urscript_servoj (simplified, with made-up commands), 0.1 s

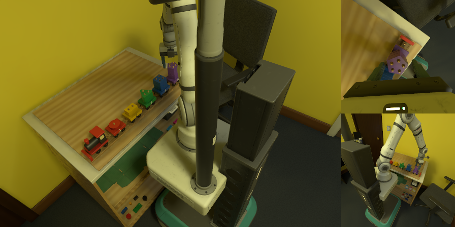R joints 39 19 122 0 39 15, 394 -268 893, 0 0 -100, -81 -59 0, 76. Torso joints 444. Base. Camera -268 459 1620, 47 -48 -74, -77 -63 -9
servoj([0.6782, 0.3311, 2.1316, 0.0012, 0.6767, 0.2634])
rq_move(79)
set_torso([0.444])
set_base([0.000, 0.000, 0.0000])

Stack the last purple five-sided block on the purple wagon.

servoj([0.6716, 0.2903, 2.1012, 0.0010, 0.7476, 0.2702])
set_base([0.000, 0.000, -0.0002])
